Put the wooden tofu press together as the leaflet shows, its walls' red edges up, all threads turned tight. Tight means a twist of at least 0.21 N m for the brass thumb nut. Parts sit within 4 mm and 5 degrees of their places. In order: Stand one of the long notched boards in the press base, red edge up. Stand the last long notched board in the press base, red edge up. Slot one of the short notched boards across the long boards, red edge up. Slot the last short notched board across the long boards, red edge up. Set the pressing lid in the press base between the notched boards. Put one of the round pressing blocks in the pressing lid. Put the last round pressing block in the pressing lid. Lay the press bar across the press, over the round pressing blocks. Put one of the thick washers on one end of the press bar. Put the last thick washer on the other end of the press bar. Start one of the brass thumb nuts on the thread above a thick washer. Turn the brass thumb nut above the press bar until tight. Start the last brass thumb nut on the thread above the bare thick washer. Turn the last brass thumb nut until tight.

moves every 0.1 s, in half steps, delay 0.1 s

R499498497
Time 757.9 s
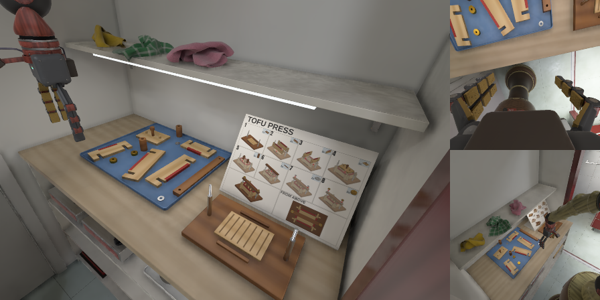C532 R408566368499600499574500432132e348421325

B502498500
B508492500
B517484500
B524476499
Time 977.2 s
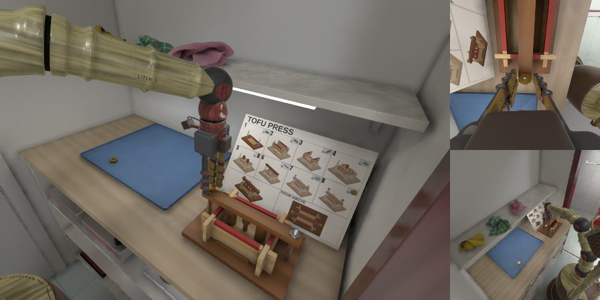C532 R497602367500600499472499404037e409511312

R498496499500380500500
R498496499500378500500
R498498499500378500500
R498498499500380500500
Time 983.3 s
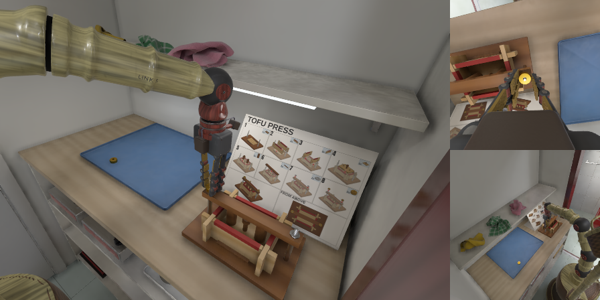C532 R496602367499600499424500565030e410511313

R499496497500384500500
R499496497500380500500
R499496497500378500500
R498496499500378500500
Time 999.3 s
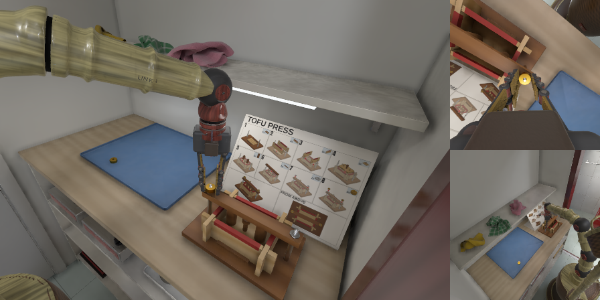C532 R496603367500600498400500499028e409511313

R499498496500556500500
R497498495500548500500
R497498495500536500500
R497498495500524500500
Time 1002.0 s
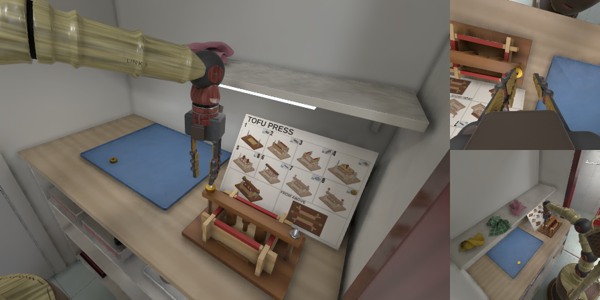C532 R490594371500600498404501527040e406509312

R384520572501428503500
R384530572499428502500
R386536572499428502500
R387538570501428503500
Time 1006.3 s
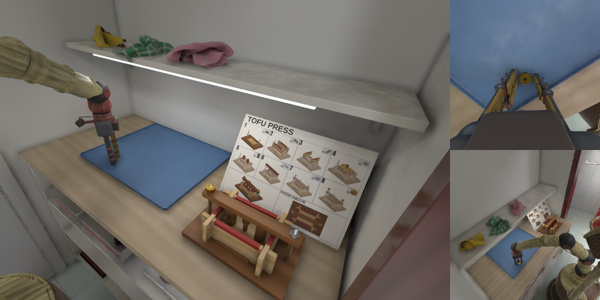C532 R390632436500600499537499407039e379518341

hold
hold
hold
hold
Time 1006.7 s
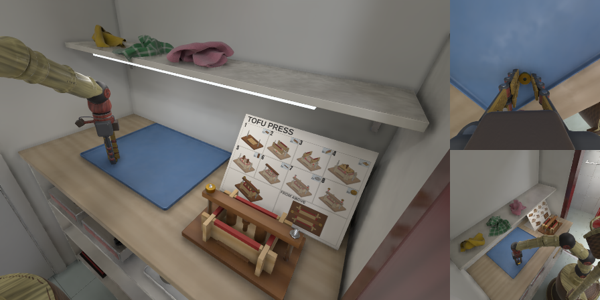C532 R390632436500600499537499407028e379518341

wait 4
R499498497
hold
hold
R499494497
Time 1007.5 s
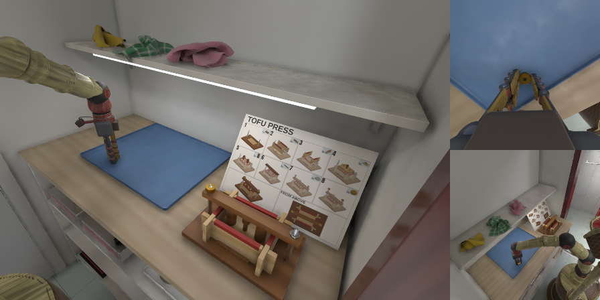C532 R390632436500600499536499407028e379518341

R499486496
R502474494
R511466491503496499500
R538462473502482501500
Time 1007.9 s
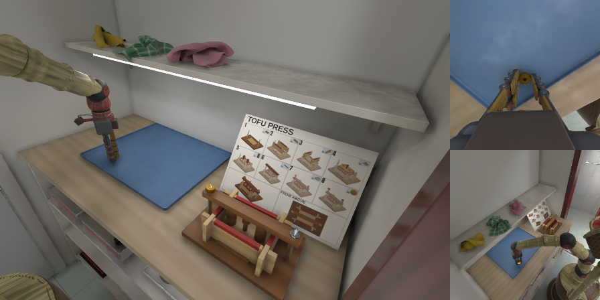C532 R390630435500600499537499407028e379517340

R568462453500466500500
R594462438500454500500
R607462430500448500500
R610460427499446497500
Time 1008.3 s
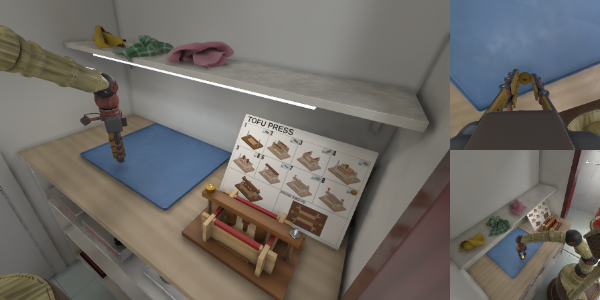C532 R405623425499600500560501420028e382513332

R611460425499444497500
R611462425499444497500
R613462425499444497500
R613462425499444497500
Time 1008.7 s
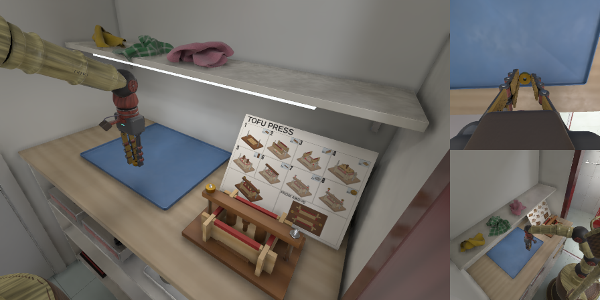C532 R428615410499600500586501450028e387510321

R613462425499444497500
R613462425499444497500
R613460425499444497500
R613460425499444497500
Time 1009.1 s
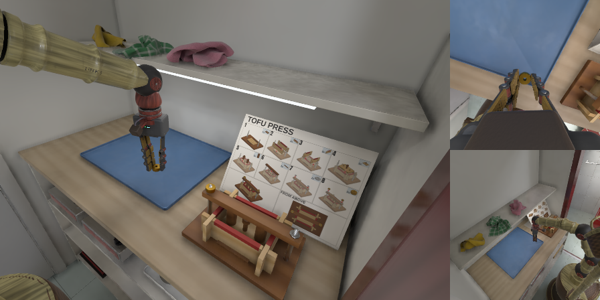C532 R452608394498600500599502488028e391508314

R613462425499444497500
R613462425499444497500
R613462425499444497500
R613466425499444497500
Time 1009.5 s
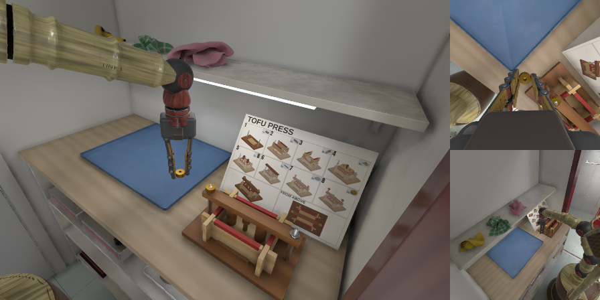C532 R475600379498600500596502529028e397508312

R615470424499444497500
R615480424499444497500
R615490424499444497500
R617496425499442497500
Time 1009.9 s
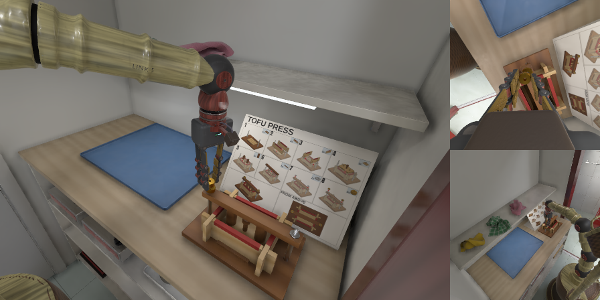C532 R499595363498600500576502564028e408510311

R618496423499442497500
R615498424499442497500
R615498424499442497500
R613498425501442498500
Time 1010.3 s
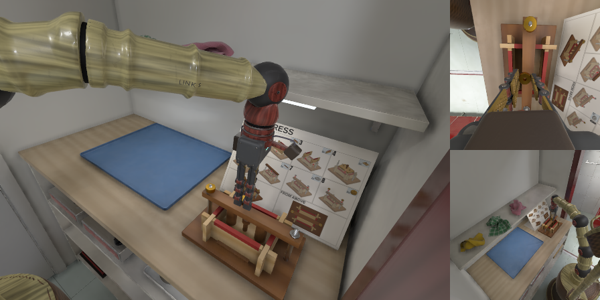C532 R523595347498600499543501590028e424516310

R607498430501446498500
R583500445499458497500
R554500465499472497500
R524496485499486497500
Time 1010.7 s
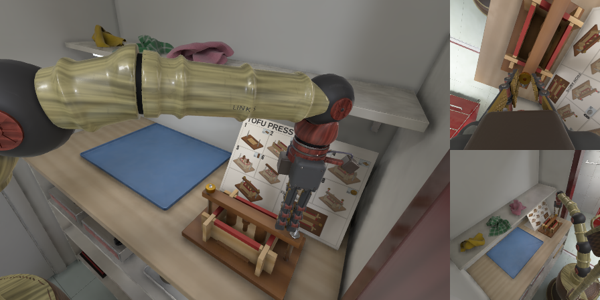C532 R544596334498600500510501599028e441526308

hold
hold
hold
R498498499
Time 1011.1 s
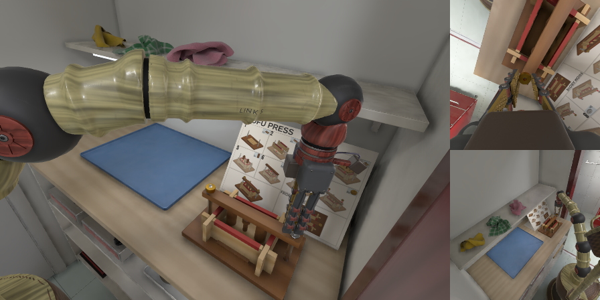C532 R545596333499600499506501600028e444527307

hold
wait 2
R496494501
R495494503
R495494503
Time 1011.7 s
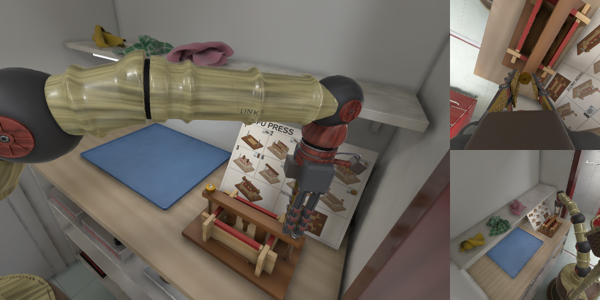C532 R545596333499600499506501600028e444528308

hold
R496496501
hold
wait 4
R511496499
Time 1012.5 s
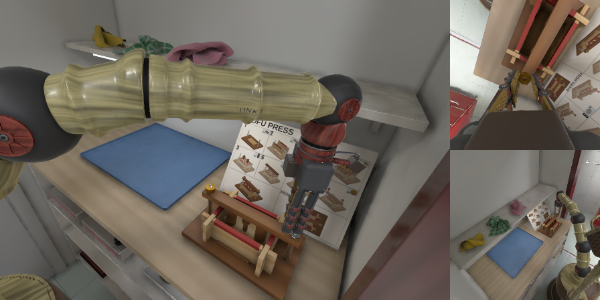C532 R545596333499600499506501600028e444527308

R521498499501500498500
R521502499
R511500499
R501498498
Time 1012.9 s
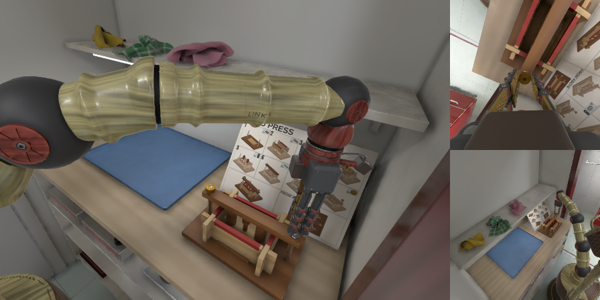C532 R549596333499600499506501600028e447530308

R496500499
R496504499
R498506499
R498506499
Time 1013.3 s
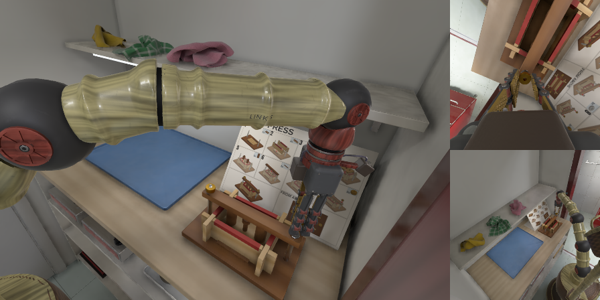C532 R549597333499600499506501600028e447530308

R496506501
R496502501
hold
hold
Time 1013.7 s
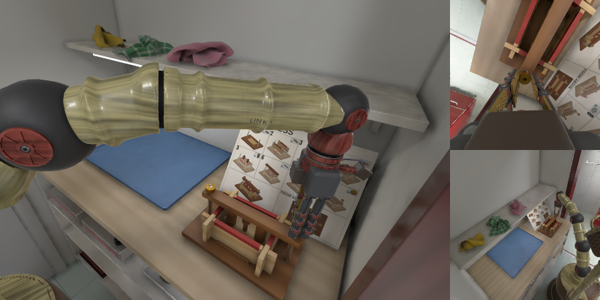C532 R549599333499600499506501600028e447531308

R498502499
R498508499
R496510499
R496506499500508500500
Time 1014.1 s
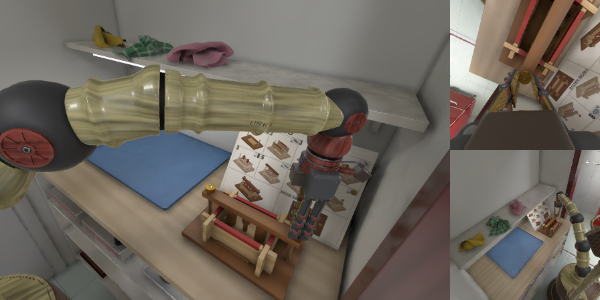C532 R550601333499600499506501600028e448531308

R497500501500548500500
R497500501500592500500
R497500501500614500500
R497500501500618500500
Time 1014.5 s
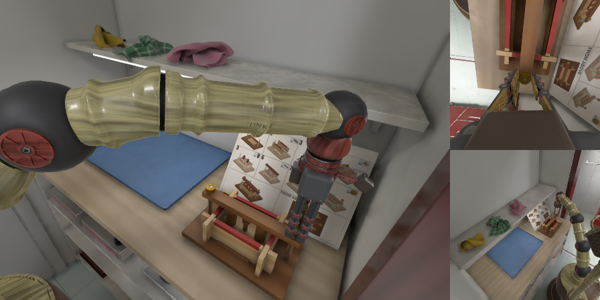C532 R550601333499600500549501587028e448531308

R497500501500620500500
R497500501500620500500
R498500499500620500500
R498500499500620500500
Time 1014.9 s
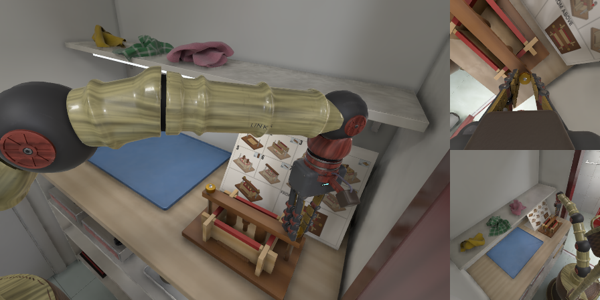C532 R550601333499600500600501509028e448531308

R498500499500620500500
R496500499501620498500
R496500499501620498500
R496500499500620500500
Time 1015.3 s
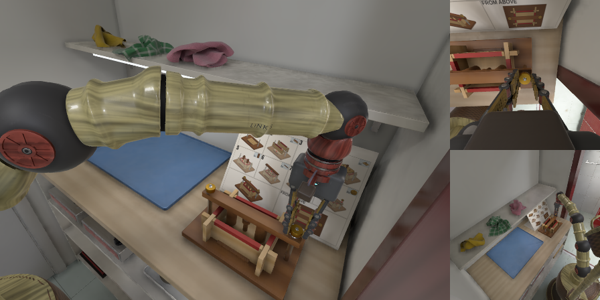C532 R550602333500600500578500437028e448531308

R496500499500620500500
R496500499500620500500
R496500499500620500500
R496500501500620500500
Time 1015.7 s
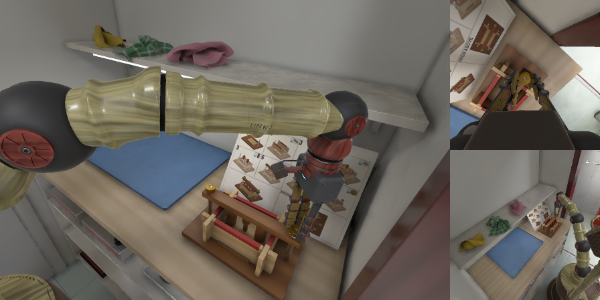C532 R550602332500600499491499400028e448531308

R496500501500620500500
R496500501500618500500
R496500501501618498500
R496500501501620498500
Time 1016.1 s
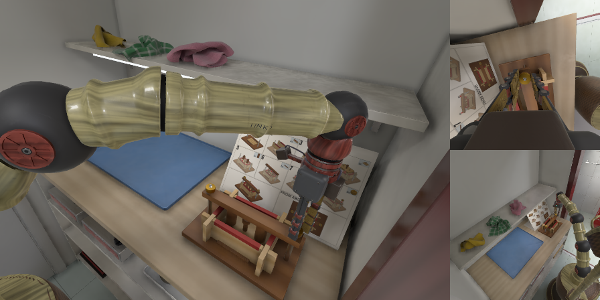C532 R550602332499600499425499434028e448531308

R496500501500620500500
R496500501500620500500
R496500501501620498500
R495500503501620498500
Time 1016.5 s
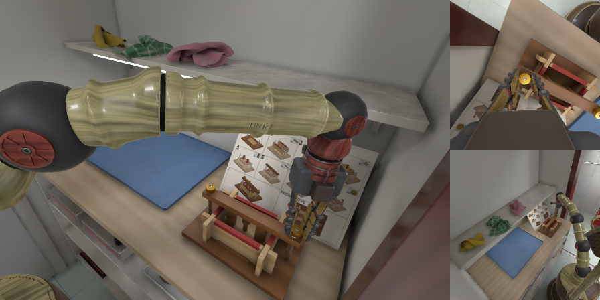C532 R550602332499600499401499515028e448531308

R495500503501620498500
R495500503501612498500
R496498501501578498500
R496498501500542500500
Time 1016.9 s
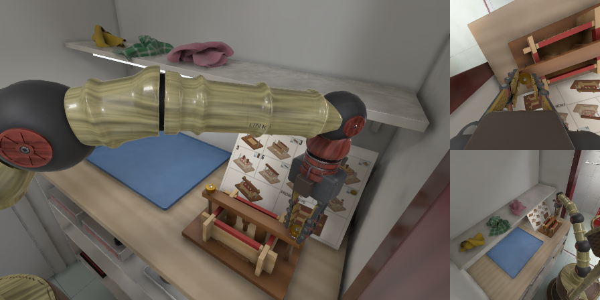C532 R550602333499600499444500583028e447531308

R496498501500516500500
hold
hold
R496500501500496500510
R496500501500494500509
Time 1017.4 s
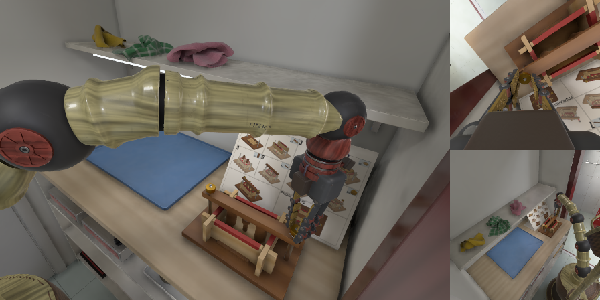C532 R550602333499600499453500589028e447531308

R496500501500492500500
R496500501500484500500
R497498501500446500500
R498496499500404500500
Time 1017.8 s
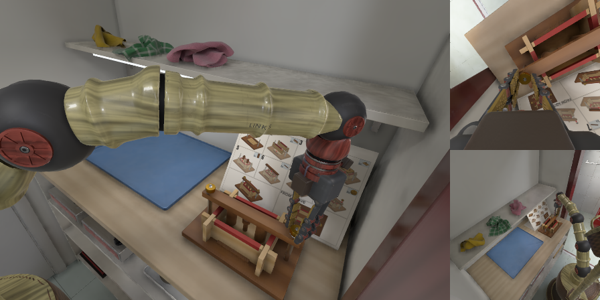C532 R549602333499600499448500585031e447531308

R497494497500384500500
R497496497500380500500
R498494499500378500500
R498496499500378500500
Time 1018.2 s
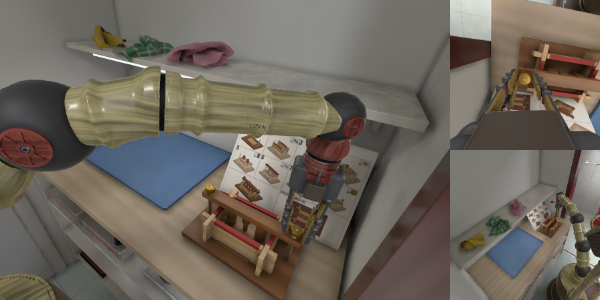C532 R550602333499600499401500514037e447531308

R498496499500378500500
R498496499500380500500
R498496499500380500500
R498496499500378500500
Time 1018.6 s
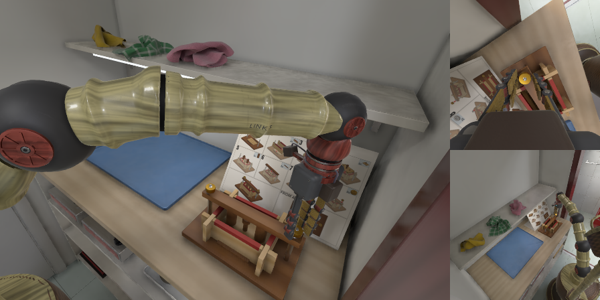C532 R550602333500600499419499441037e447531308

R497496501500378500500
R497496501500378500500
R497496501500380500500
R496496501500380500500
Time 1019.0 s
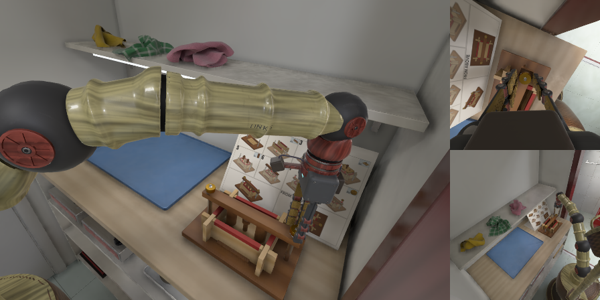C532 R550602333499600500495500400037e448531308

R496496501500378500500
R496496501498378499500
R497496501498380499500
R496496501500380500500
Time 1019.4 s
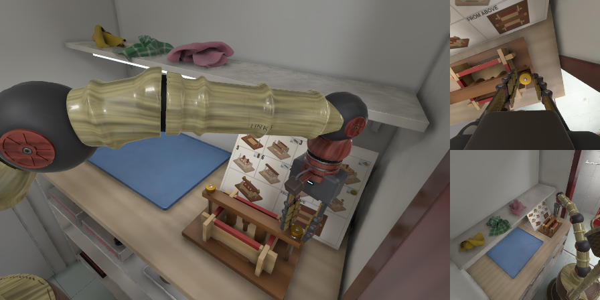C532 R550602333499600499574500433037e448531308

R496496499500378500500
R496496499500378500500
R496496501500378500500
R496496501500380500500
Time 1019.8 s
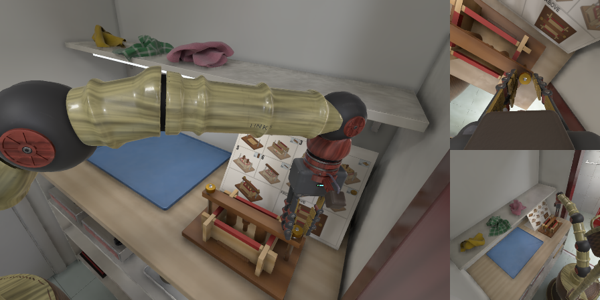C532 R550602333499600499599501514037e448531308

R496496501500380500500
R496494499500378500500
R496496499500378500500
R496496499500388500500
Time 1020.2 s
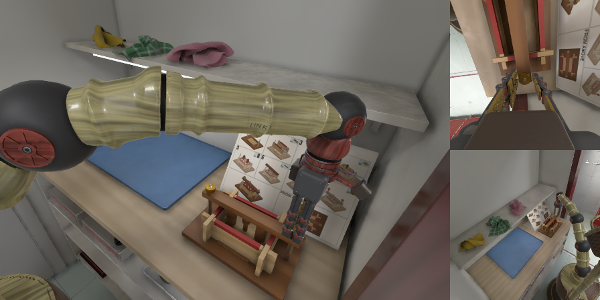C532 R550602333499600499552501586037e448531308

R496496499500428500500
hold
hold
hold
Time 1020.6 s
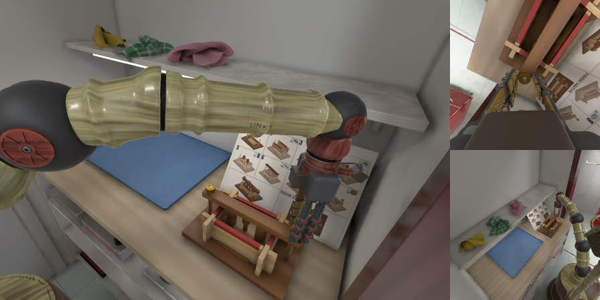C532 R550602333499600499500501600037e448531308

R496496501500502500463
R496496501500506500500
R496496501500508500500
R498496499501514498500
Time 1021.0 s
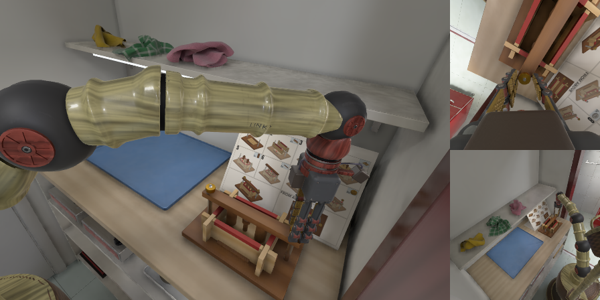C532 R549602333499600499503501600035e447531308

R498496499501552498500
R497496501500594500500
R497496501500616500500
R497496501500620500500
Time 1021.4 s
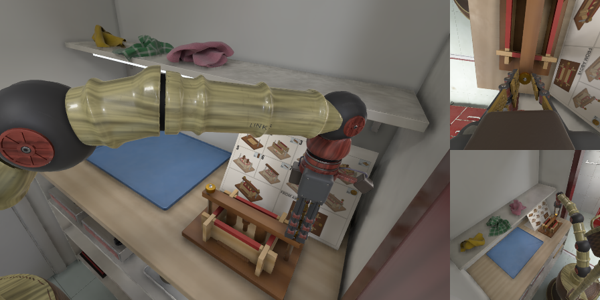C532 R550602333499600499548501588028e448531308

R497496501501620498500
R497496501500620500500
R498496499500620500500
R498496499501620498500
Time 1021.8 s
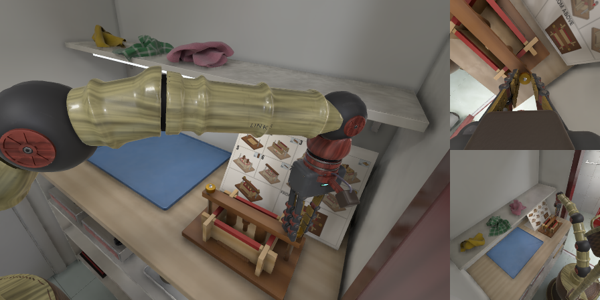C532 R550602333499600499598501520028e448531308

R498496499501620498500
R496496499501620498500
R496496499501620498500
R496496499501620498500
